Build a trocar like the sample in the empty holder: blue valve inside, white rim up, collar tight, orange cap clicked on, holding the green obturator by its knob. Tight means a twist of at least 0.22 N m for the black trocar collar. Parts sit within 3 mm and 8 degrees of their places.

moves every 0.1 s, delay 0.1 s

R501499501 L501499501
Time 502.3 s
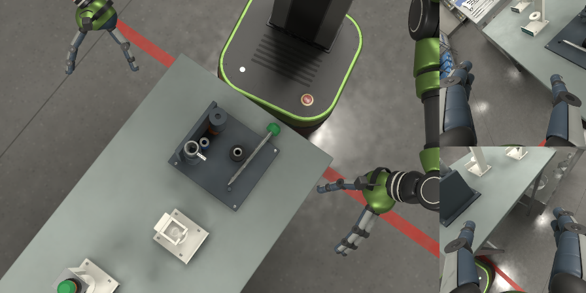C578 R434792359502561421400498496126t500425646i512574647m488574647e492742441 L563782271430558458482543588126t500575645i512426647m488426647e610738366

B503496497
B510487490
B518474480
B525463472
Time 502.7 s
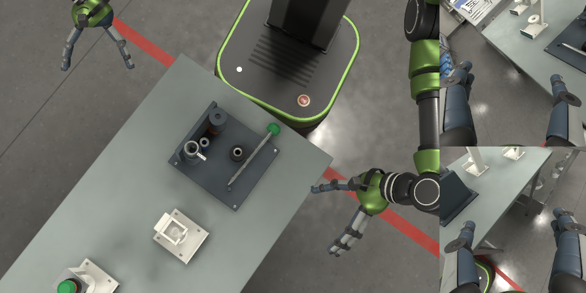C578 R427790362499561421400497499126t500425646i512574647m488574647e485742442 L554782271428557460485543589126t500575645i512426647m488426647e601738363

B530456467
B532454465
B530456466
B525463471
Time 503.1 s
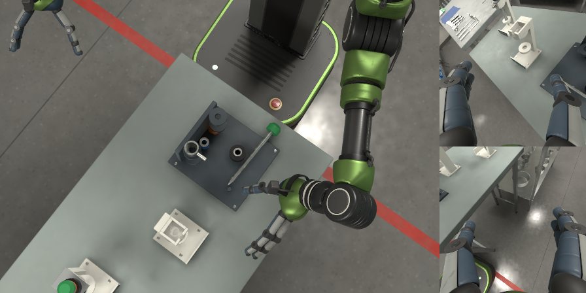C578 R393792374491562422400498509126t500425646i512574647m488574647e462742448 L509783270425558468495543590126t500575645i512426647m488426647e569738358

R507496502 B518474479
B510487489
hold
hold
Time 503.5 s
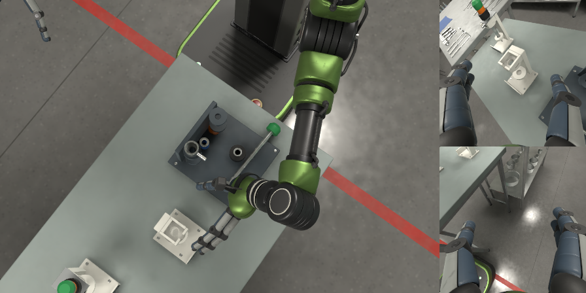C578 R382792380488561422401498513126t500425646i512574647m488574647e455743451 L495782272424558470498544590126t500575645i512426647m488426647e557738357

hold
hold
hold
hold
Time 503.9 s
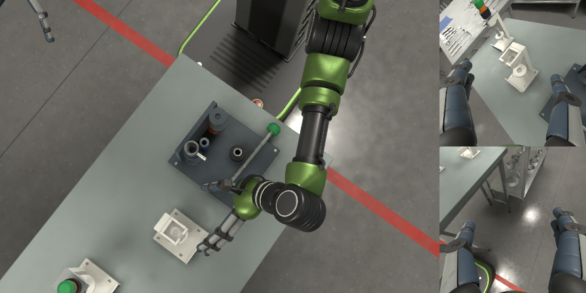C578 R384791379488561422401498513126t500425646i512574647m488574647e454742450 L496782271424558471498543590126t500575645i512426647m488426647e557738356

hold
hold
hold
hold
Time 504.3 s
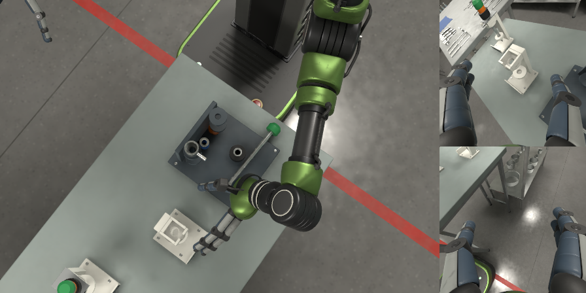C578 R383792380488561422401498513126t500425646i512574647m488574647e454742450 L495782272424558470498543590126t500575645i512426647m488426647e557738357

hold
hold
L500488502501496500500t500495500i500505500m500505500
L500478503503492501500t500488500i500512500m500512500
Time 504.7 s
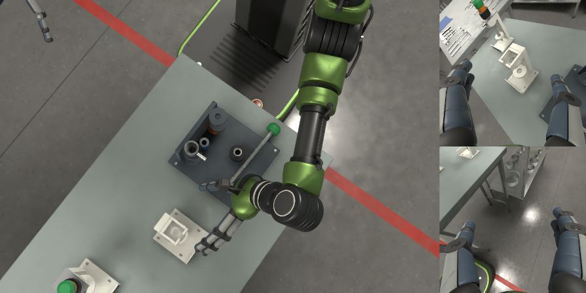C578 R383792379488561422401498513126t500425646i512574647m488574647e454742450 L495780272425558469496543590126t500572646i512429647m488429647e557738357

L500472505506487501500t500488500i500512500m500512500
L500472506508483502500t500489500i500511500m500511500
L499473507509481502500t500489500i500511500m500511500
L499476508509480502500t500489500i500511500m500511500
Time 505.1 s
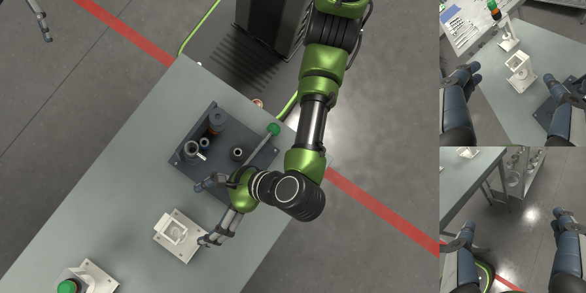C578 R383792380488561422401498513126t500425646i512574647m488574647e454742450 L495771273431560460476534591095t500557646i512444647m488444647e558740363

L498477509509480502500t500489500i500511500m500511500
L497478511510480503500t500489500i500511500m500511500
L497479513510480503500t500489500i500511500m500511500
L497481515510480503500t500489500i500511500m500511500
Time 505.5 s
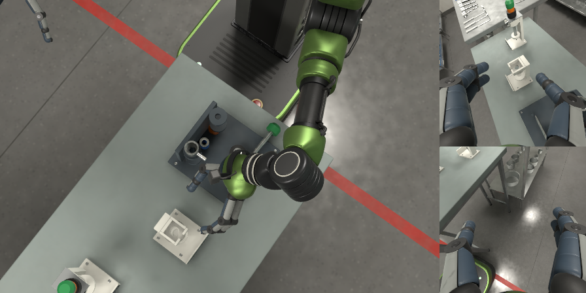C578 R383792379488561422401498513126t500425646i512574647m488574647e454742450 L494763277441564451453522586069t500544646i512457647m488457647e559742369

L497483517510480503500t500494500i500506500m500506500
L497485519511480503500t500493499i500505499m500505499
L497487520511480502500t500497500i500503500m500503500
L496490521511480502500t500495500i500505500m500505500
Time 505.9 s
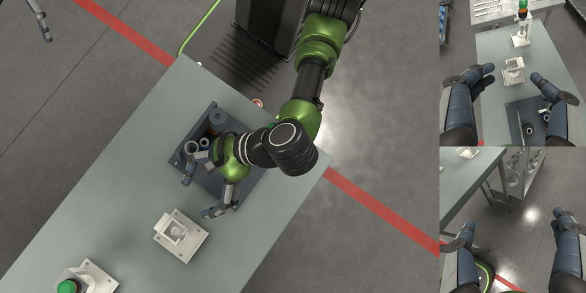C578 R383792380488561422401498513126t500425646i512574647m488574647e454742450 L493759282450569447435511575056t500537645i512463646m488463646e560744377

L496492521511481502500t500495500i500505500m500505500
L496494522512481502500t500495500i500505500m500505500
L496495522512481502500t500496500i500505500m500505500
L496497522513481502500t500493498i500505499m500505499
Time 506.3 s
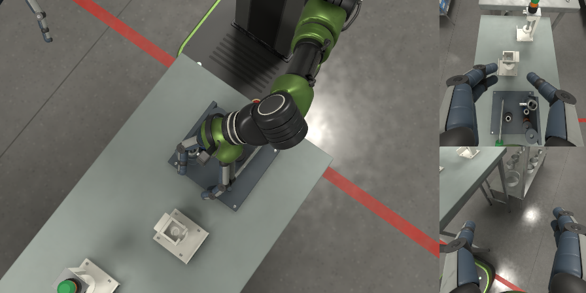C578 R383792380488561422401498513126t500425646i512574647m488574647e454742450 L491757290463576447417499556045t500531646i512469647m488469647e561744383

L496499521513481502500t500498500i500502500m500502500
L496501521513481501500t500493498i500505499m500505499
L496502520513482501500t500502501i500500501m500500501
L496504520513482500500
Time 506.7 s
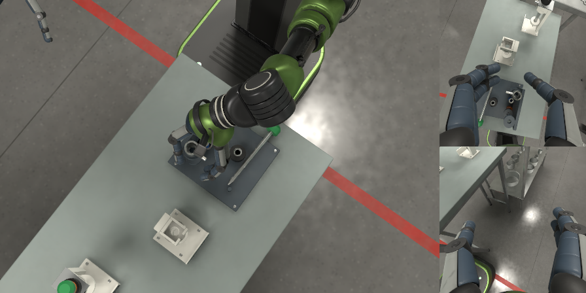C578 R383792380488561422401498513126t500425646i512574647m488574647e454742450 L490758297473584453407490535038t500527645i512472646m488472646e562745387

L496506519514482500500
L496507518514482500500
L497509517514482500500
L497511516513482499500
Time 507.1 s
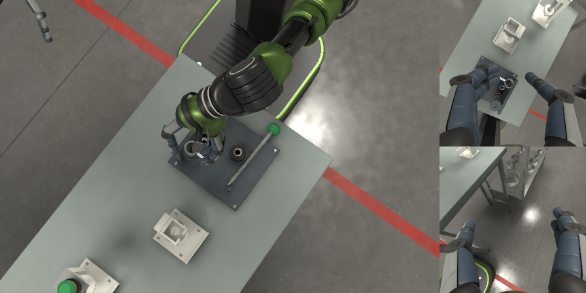C578 R383792380488561422401498513126t500425646i512574647m488574647e454742450 L488760303482591462402487515042t500530646i512471647m488471647e562745388

L498514514514482499500
L498515512514482499500
L499516509514482498500
L499517508513482498500
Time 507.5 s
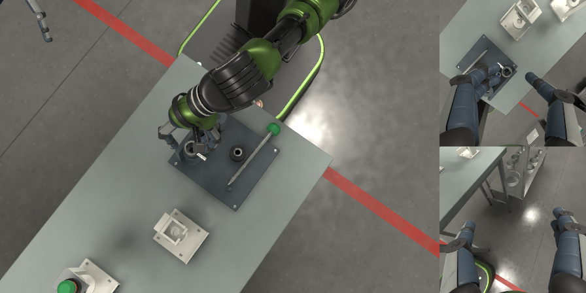C578 R383792380488561422401498513126t500425646i512574647m488574647e454742450 L487766308490596475401488490042t500530646i512471647m488471647e561745387

L499518506513482498500
L499520506513482498500
L499521504513482498500
L500523503512483498500
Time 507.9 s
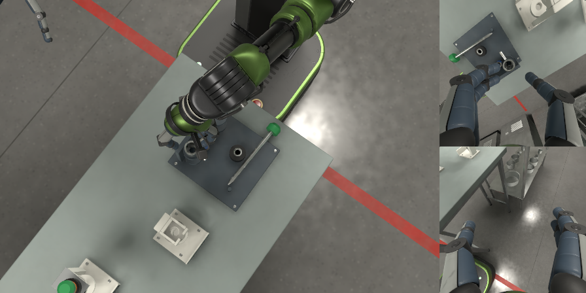C578 R383792380488561422401498513126t500425646i512574647m488574647e454742450 L487773310497599489406494467042t500530646i512471647m488471647e559744385

L501524502510486498500
L501523502508490498500
L501516501505494499500
hold
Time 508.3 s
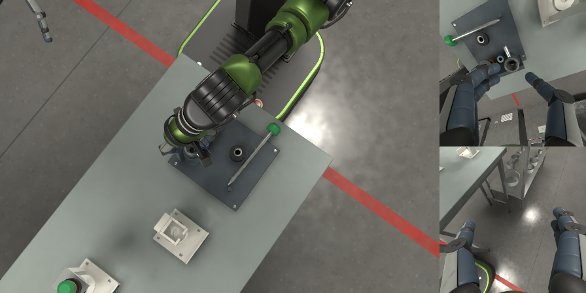C578 R383792380488561422401498513126t500425646i512574647m488574647e454742450 L487781311500600500411500454042t500530646i512471647m488471647e557744383

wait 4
L502499501
hold
hold
hold
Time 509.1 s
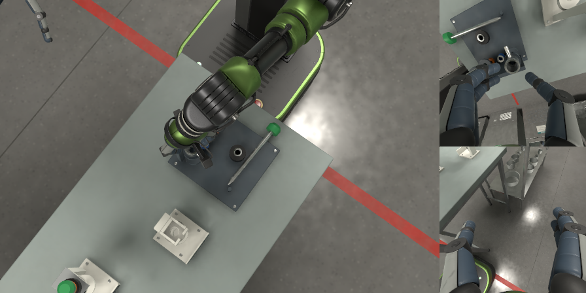C578 R383792380488561422401498513126t500425646i512574647m488574647e454742450 L487781311500600500412500453042t500530646i512471647m488471647e557744383

L501505500
L501511499
L501515499
L501516499t500499500i500501500m500501500
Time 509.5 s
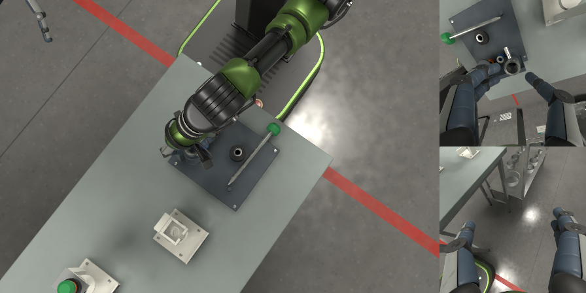C578 R383792380488561422401498513126t500425646i512574647m488574647e454742450 L487784311500600501412500453042t500530646i512471647m488471647e558744383

L501516500t500496499i500504499m500504499
L502515500t500496500
L501510500t500489500i500511500m500511500
L501505500t500495499i500505499m500505499
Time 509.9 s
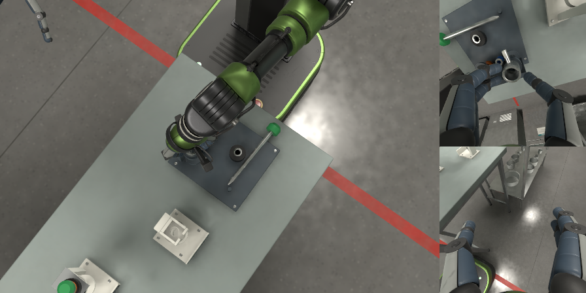C578 R383792380488561422401498513126t500425646i512574647m488574647e454742450 L487790310500600501412500453032t500525645i512476646m488476646e558744384

Lt500498500i500502500m500502500
Lt500498499i500502499m500502499
Lt500489497i500509498m500508498
Lt500482494i500515496m500515496
Lt500479492i500517495m500517495
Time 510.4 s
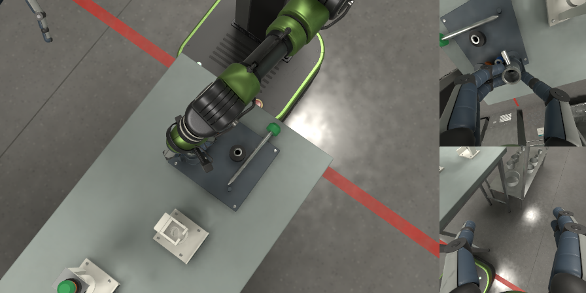C578 R383792380488561422401498513126t500425646i512574647m488574647e454742450 L487790310500600500412500453024t500520645i512479646m488479646e558744384

L501498501t500481492
L501488501t500481492
L501476501i500516494
L501462500i500517494m500516494
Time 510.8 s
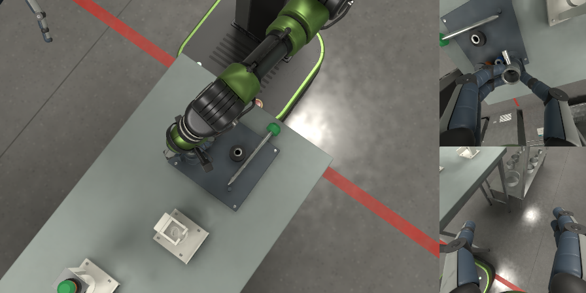C578 R383792380488561422401498513126t500425646i512574647m488574647e454742450 L487788310500600501412500453022t500519644i512480646m488480646e558744384

L501454500
L501449500
L501447501
L501447501
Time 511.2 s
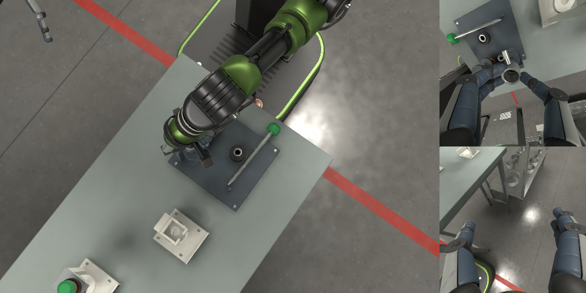C578 R383792380488561422401498513126t500425646i512574647m488574647e454742450 L487773310500600500412500453022t500519644i512480646m488480646e555744381

L501446499
L500446493
L498448483
L494458468
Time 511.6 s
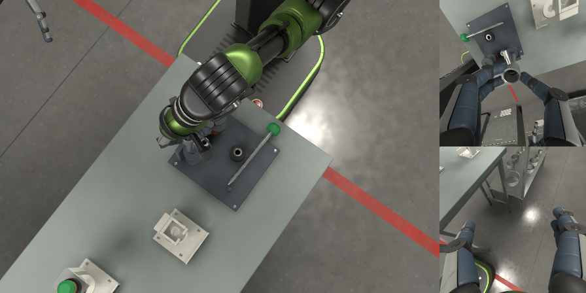C578 R383792380488561422401498513126t500425646i512574647m488574647e454742450 L487754309500600500412500453022t500519644i512480646m488480646e549742373

L491470454
L490483444
L490491440
L490498439
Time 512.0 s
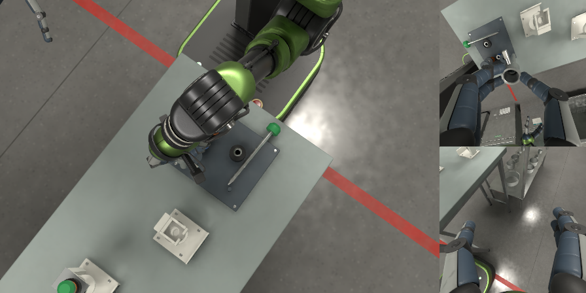C578 R383792379488561422401498513126t500425646i512574647m488574647e454742450 L483744290500600501412501453022t500519644i512480646m488480646e541735357

L490504441
L491513444
L492521450
L494526464
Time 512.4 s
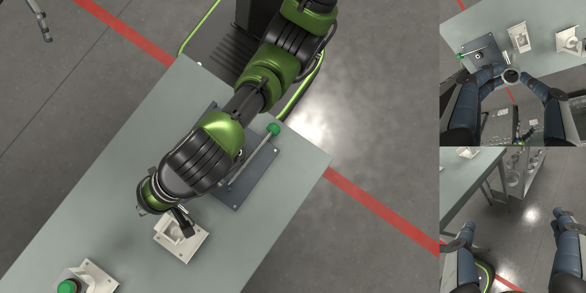C578 R383792380488561422401498513126t500425646i512574647m488574647e454742450 L479748270500600501412501453022t500519644i512480646m488480646e536727345

L497526479
L499518492
hold
hold
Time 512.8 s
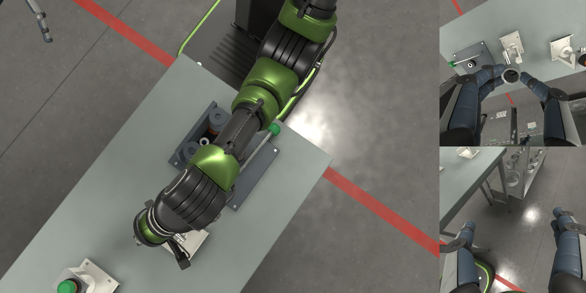C578 R383792379488561422401498513126t500425646i512574647m488574647e454742450 L478755264500600501412501453022t500519644i512480646m488480646e536726343

L501500502499500500500
hold
hold
L500500501500497499500
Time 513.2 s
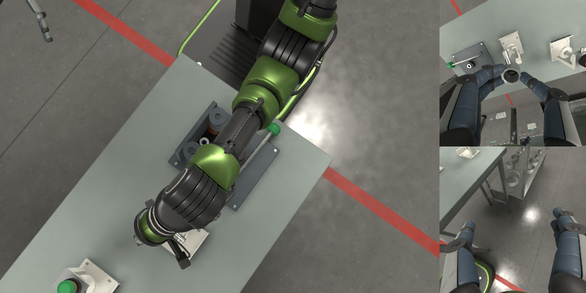C578 R383792380488561422401498513126t500425646i512574647m488574647e454742450 L478755264500600500412500453022t500519644i512480646m488480646e536726343

L500502501500495498500
L500507501500495497500
L500512501
L500516501
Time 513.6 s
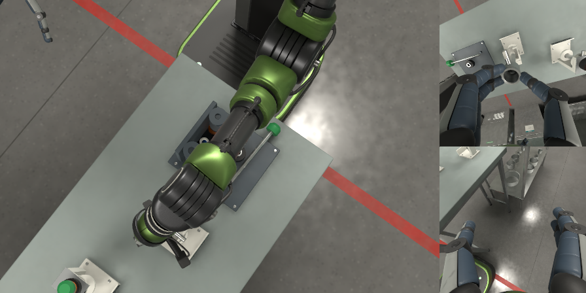C578 R383792380488561422401498513126t500425646i512574647m488574647e454742450 L478757264503600500414503449022t500519644i512480646m488480646e535726344

L501519501
L501520500
L502523501
L501529501
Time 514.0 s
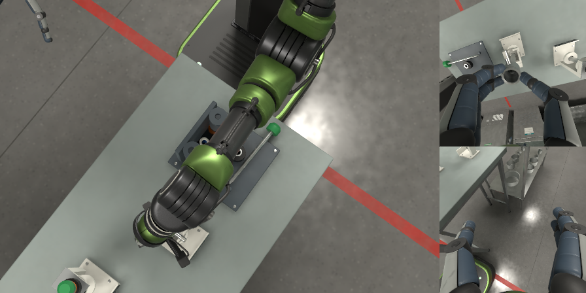C578 R383792380488561422401498513126t500425646i512574647m488574647e454742450 L478764264503600501414503449022t500519644i512480646m488480646e536727345

L501535501
L501537501
L501535501
L502529501
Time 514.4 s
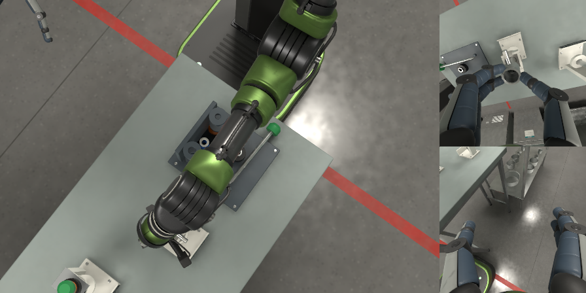C578 R383792380488561422401498513126t500425646i512574647m488574647e454742450 L478776264503600501414503449022t500519644i512480646m488480646e537728346

L501523501
L501518501
L501515501
L501510501
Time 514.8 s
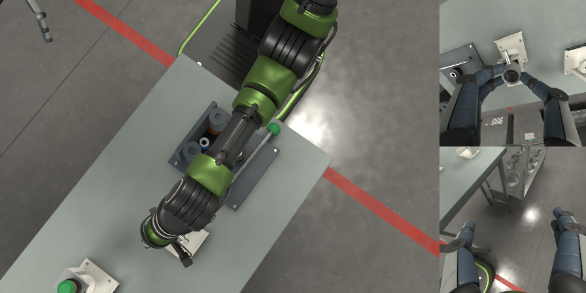C578 R383792380488561422401498513126t500425646i512574647m488574647e454742450 L478785264503600501414503449022t500519644i512480646m488480646e537728347

hold
hold
hold
L501500501500499500500t500491497i500509497m500508497
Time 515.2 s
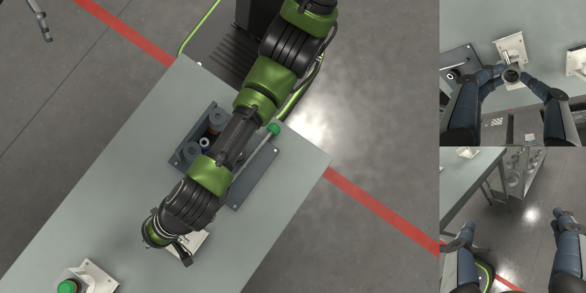C578 R383792380488561422401498513126t500425646i512574647m488574647e454742450 L478787264503600500414503449022t500519644i512480646m488480646e537728347

Lt500499500i500501500m500500501
L501500501500498500500t500501500i500498500m500499500
L501499501t500502500i500497500m500498500
L501492501t500503500i500496500m500497500
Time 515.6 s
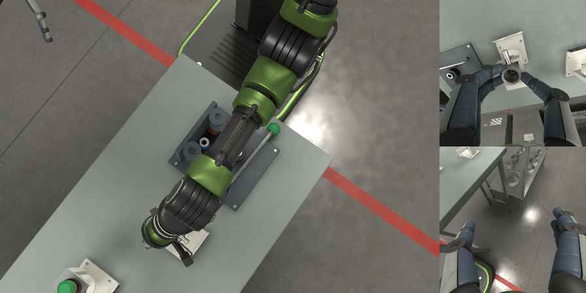C578 R383792380488561422401498513126t500425646i512574647m488574647e454742450 L478787264503600501415503447026t500521645i512477647m488478647e537728347

L502484501500501500500t500508500i500493500m500492500
L503473503499504500500t500509500
L505468507499507500500t500505501i500498500m500496500
L508468512499511500500t500509501i500491500m500491500
